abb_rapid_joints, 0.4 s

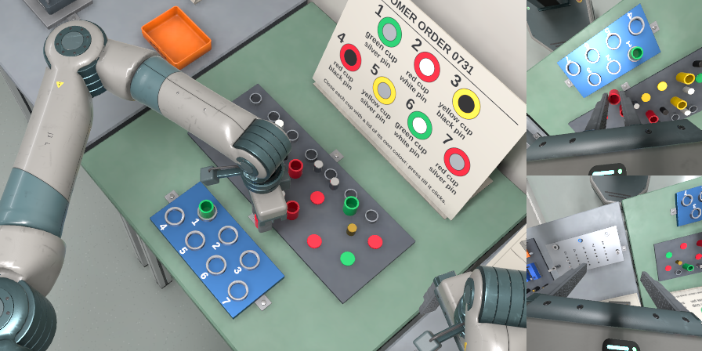R joints 102 5 -82 69 -82 102 -115, 662 38 217, 0 0 -100, 0 100 0, 128. L joints 95 70 -92 123 93 -92 53, 484 383 73, 1 0 -100, 0 100 0, 27. Torso joints 619. Camera 323 -109 1267, 14 43 -89, 96 -30 1
T_ROB_R: MoveAbsJ [102.1,5.3,-82.3,68.6,-81.9,102.5,-115.0], vmax, fine, tool0;
T_ROB_R: g_MoveTo 128.0;
T_ROB_L: MoveAbsJ [95.2,69.7,-91.5,122.7,92.7,-91.5,53.0], vmax, fine, tool0;
T_ROB_L: g_MoveTo 26.8;
Set_torso [619.4];

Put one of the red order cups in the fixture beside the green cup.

T_ROB_R: MoveAbsJ [102.0,5.3,-82.3,68.4,-82.0,102.4,-115.1], vmax, fine, tool0;
T_ROB_L: MoveAbsJ [93.0,76.6,-91.4,132.2,91.5,-90.7,55.5], vmax, fine, tool0;
T_ROB_L: g_MoveTo 16.9;
